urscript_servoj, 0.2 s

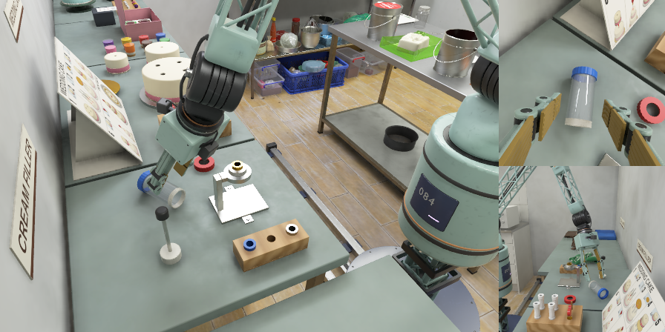R joints 10 39 117 -83 22 127, 781 -255 93, 26 -43 -87, -85 -52 0, 74. Torso joints 145. Camera 870 420 652, -32 -71 -63, -91 41 1
servoj([0.1666, 0.6823, 2.0491, -1.4452, 0.3891, 2.2207])
rq_move(147)
set_torso([0.145])

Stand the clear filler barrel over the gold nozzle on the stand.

servoj([0.1671, 0.7161, 2.0538, -1.5408, 0.3858, 2.3235])
